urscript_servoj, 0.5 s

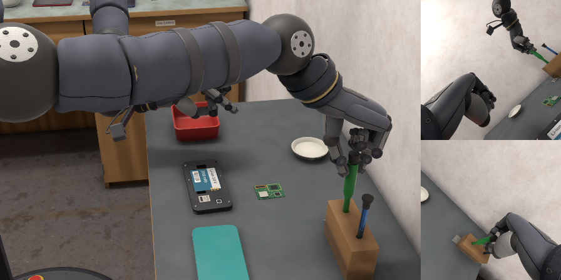R joints 50 37 -61 77 37 -51 22, 664 -231 1026, 8 -13 -99, 95 31 4, 3, tips 15 34 124, 16 59 125, 6 45 63, -10 43 56, -22 42 50. L joints 24 12 -89 79 -75 -82 103, 485 -14 987, 87 8 -49, -50 13 -86, 0, tips 21 -44 80, 18 -48 125, 6 -43 74, -10 -40 67, -22 -39 60. Torso joints 920. Base. Camera 509 -868 1489, -6 83 -56, 100 7 -1
servoj([0.8735, 0.6397, -1.0638, 1.3510, 0.6503, -0.8894, 0.3784]) # right
rq_move(248) # right
set_thumb([0.015, 0.034, 0.124]) # right
set_index([0.016, 0.059, 0.125]) # right
set_middle([0.006, 0.045, 0.063]) # right
set_ring([-0.010, 0.043, 0.056]) # right
set_little([-0.022, 0.042, 0.050]) # right
servoj([0.4213, 0.2165, -1.5612, 1.3840, -1.3017, -1.4343, 1.8058]) # left
rq_move(255) # left
set_thumb([0.021, -0.044, 0.080]) # left
set_index([0.018, -0.048, 0.125]) # left
set_middle([0.006, -0.043, 0.074]) # left
set_ring([-0.010, -0.040, 0.067]) # left
set_little([-0.022, -0.039, 0.060]) # left
set_torso([0.920])
set_base([0.000, 0.000, 0.0000])

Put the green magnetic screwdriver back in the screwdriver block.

servoj([0.8628, 0.6280, -1.0663, 1.3263, 0.6409, -0.8669, 0.3758]) # right
rq_move(255) # right
set_thumb([0.017, 0.052, 0.118]) # right
set_index([0.019, 0.040, 0.118]) # right
set_ring([-0.011, 0.042, 0.056]) # right
set_index([0.017, -0.048, 0.124]) # left
set_middle([0.006, -0.043, 0.075]) # left
set_base([0.000, 0.000, -0.0002])
